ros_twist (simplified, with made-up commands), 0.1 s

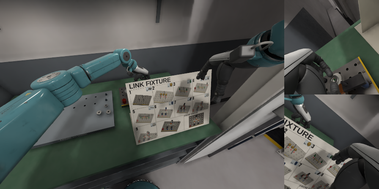R 405 -209 297, 0 0 -100, 100 0 0, 96, tips 15 -12 123, 21 106 124, 4 106 125. L 647 14 118, 0 0 -100, -53 85 0, 8, tips 18 -31 106, 18 -62 108, 6 -45 64. Base. Camera 154 2 496, 72 2 -69, 3 -100 0

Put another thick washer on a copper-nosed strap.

right_twist: {linear: {x: 0.000, y: 0.000, z: 0.000}, angular: {x: 0.00, y: 0.00, z: 0.00}}
right_gripper: {position: 0.096}
right_thumb: {thumb_x: 0.000, thumb_y: 0.000, thumb_z: 0.000}
right_index: {index_x: 0.000, index_y: 0.000, index_z: 0.000}
right_middle: {middle_x: 0.000, middle_y: 0.000, middle_z: 0.000}
left_twist: {linear: {x: -0.002, y: -0.007, z: -0.057}, angular: {x: 0.00, y: 0.00, z: 0.00}}
left_gripper: {position: 0.000}
left_thumb: {thumb_x: 0.000, thumb_y: 0.000, thumb_z: 0.000}
left_index: {index_x: 0.000, index_y: 0.000, index_z: 0.000}
left_middle: {middle_x: 0.000, middle_y: 0.000, middle_z: 0.000}
cmd_vel: {linear: {x: 0.000, y: 0.000}, angular: {z: 0.00}}
